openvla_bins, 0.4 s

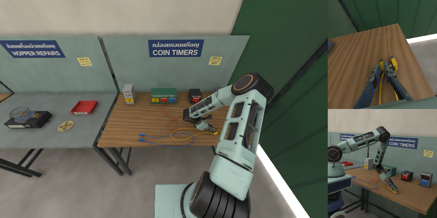R 363 146 827, 76 38 53, 14 69 -71, 13. Base. Camera 706, 0 -71 -70

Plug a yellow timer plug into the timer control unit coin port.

125 99 101 126 127 124 0 128 128 128
